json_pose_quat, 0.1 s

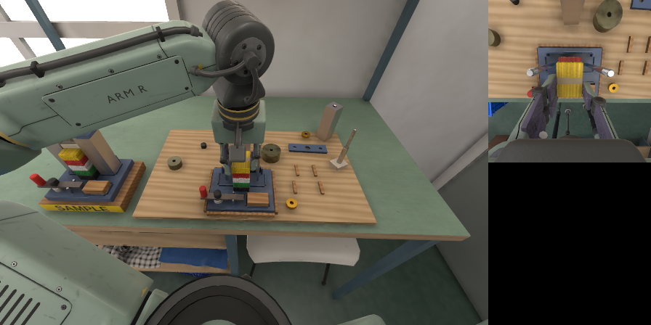R 521 -107 134, 15 -5 -99, -32 -95 0, 39. Base. Head -17 47. Camera 232 -24 453, 65 -20 -73, -30 -95 0
{"arm": {"position": [0.521, -0.107, 0.134], "rotation": [0.014, 0.983, -0.164, 0.077], "gripper": 0.039}, "base": [0.000, 0.000, 0.000], "head": [-0.303, 0.816]}

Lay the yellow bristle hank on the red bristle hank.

{"arm": {"position": [0.528, -0.109, 0.126], "rotation": [0.014, 0.983, -0.164, 0.078], "gripper": 0.036}}
